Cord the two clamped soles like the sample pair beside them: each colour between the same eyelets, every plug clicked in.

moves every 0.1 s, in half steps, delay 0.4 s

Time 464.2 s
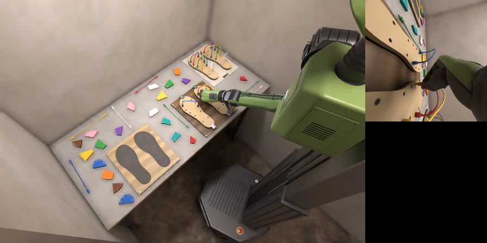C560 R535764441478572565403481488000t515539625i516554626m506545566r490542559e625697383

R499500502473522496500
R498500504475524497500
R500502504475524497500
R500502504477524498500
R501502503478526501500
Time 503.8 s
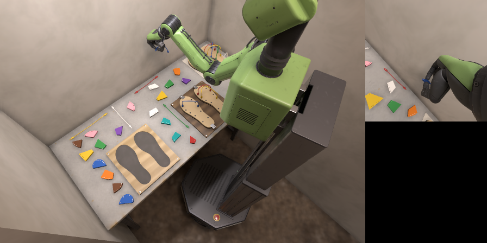C560 R482709478509599511420501561000t517535607i519556607m506545565r490543557e549702429

B500500441
B500500447
B500500453
B500500459
R498500499 B500500467
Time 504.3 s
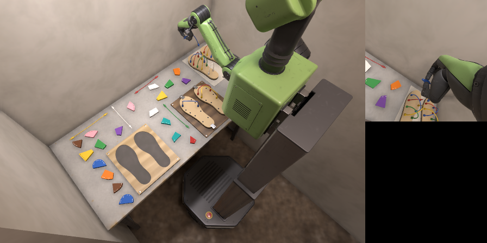C560 R518709496511599508438501578000t517535607i519556607m506545565r490543557e570702432

B500500474
R498500499 B500500481
B500500489
R498498499500498500500
hold
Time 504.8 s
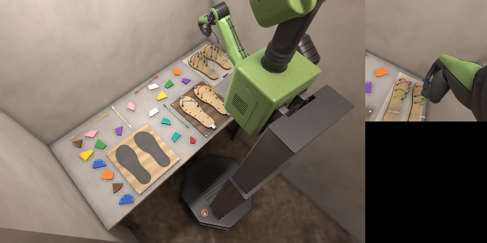C560 R539709502512599507450501586000t517535607i519556607m506545565r490543557e582702431

hold
R500500500
hold
hold
hold
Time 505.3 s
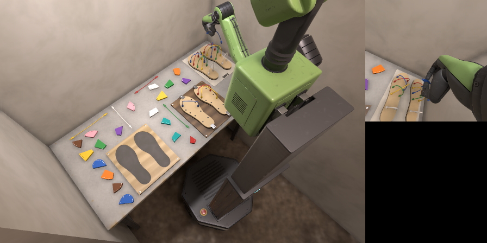C560 R542709503513599506451501587000t517535607i519556607m506545565r490543557e584702431

hold
hold
R504502495502500501500
R510506492504500500500
R524514482508500502500
R535518472511500501500
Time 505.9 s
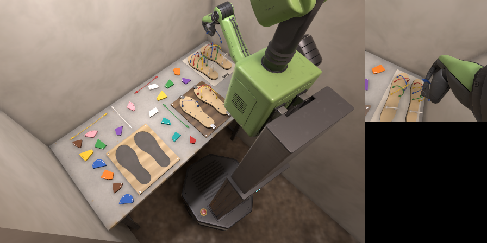C560 R542709503513599506451501587000t517535607i519556607m506545565r490543557e584702431

R550526459515500500500
R560530451519502502500
R567530445519502502500
R568528443517502501500
R568528443515500500500
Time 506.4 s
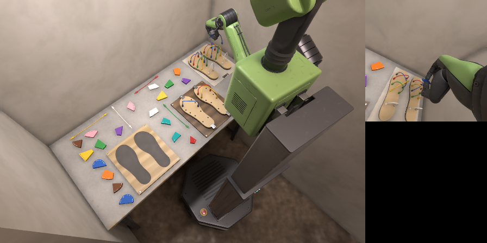C560 R549713497512598515451493587000t517535607i519556607m506545565r490543557e594709423

R566528443513500501500
R564528442510498502500
R563528441505496503500
R561530440502494501500
R560532442499492502500
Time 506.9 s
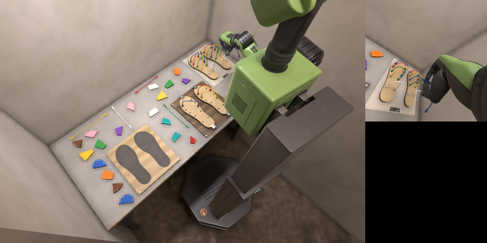C560 R567721483510595530452479585000t517535607i519556607m506545565r490543557e623712403

R557534438495488502500t501503499
R554536437488486501500
R549538437486486498500
R542542442483486494500
R524548458489496490500
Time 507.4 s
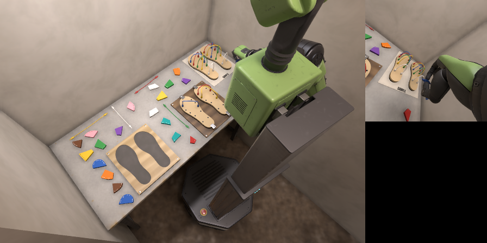C560 R583729467506595531446477581000t517535607i519556607m506545565r490543557e657695393

R503554475494504489500
R480556477494506489500
R463558474493502490500
R454562470490498493500
R453566469490496498500
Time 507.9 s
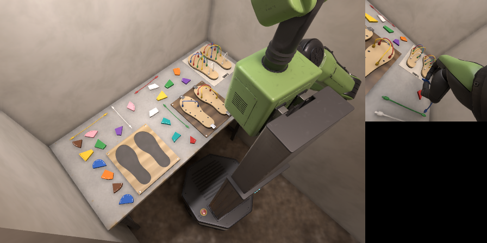C560 R592741455509597522440488579000t518535607i519556607m506545565r490543557e664687387

R454568466490496502500
R457568465492496503500
R463568470494496504500
R470566475495496502500
R480554482
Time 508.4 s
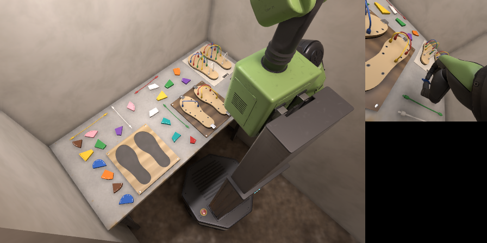C560 R581758447514598514439497579000t518535607i519556607m506545565r490543557e639706367

R485540489499498502500
R492526494
R495516496499500502500
R499510497
Rt500502499
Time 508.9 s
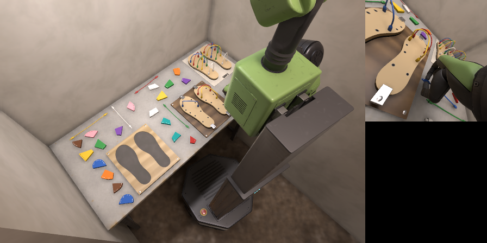C560 R574773441512599511437499577000t518535607i519556607m506545565r490543557e627710361

Rt500501500i500499500
R500500500t500499500i500501500
Rt500498500i500502500
Rt500496501i500504500
Rt500496500i499504500
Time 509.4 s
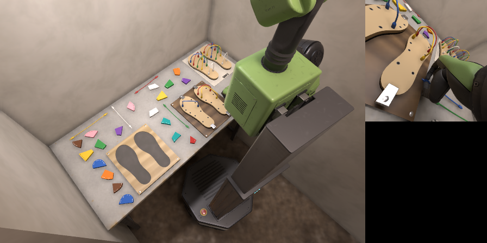C560 R573776441511599511437499577000t518535607i519556608m506545565r490543557e626710360

Rt500498500i499504500m500499504r500499503
Ri499503500m500500506r500498506
Ri500502500m500499507r500498507
Rm500500505
Rm500500502r500499503
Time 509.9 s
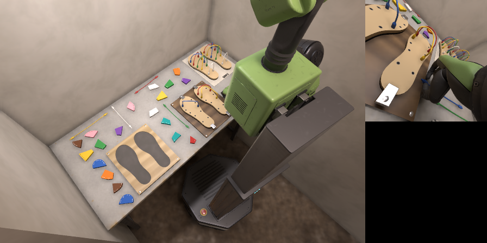C560 R573776440511599511437499577007t517531607i518561608m506544565r490543558e626710360

Rm500500502
Rm500500502r500500501
hold
R500492500
R500484500
R500478500500500500500
R500474500
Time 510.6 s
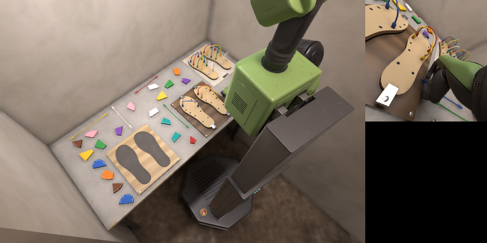C560 R573776440511599511437499577007t517531607i518563608m506543574r490540566e626710360

R500476500
R500484500
hold
R500498500
hold
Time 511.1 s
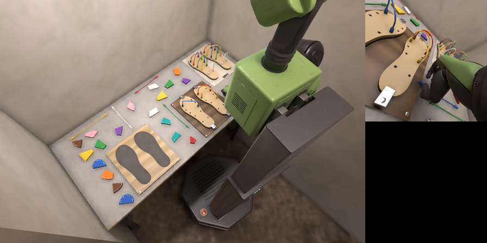C560 R573770440511599511437499577007t517531607i518563608m506543574r490540566e628709360

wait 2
Rt501497504i499504506
Rt500486513i497517515
Rt499470517i497532516
Rt500464513i498536509
Rt498471504i500524501
Rt498484499i501511498
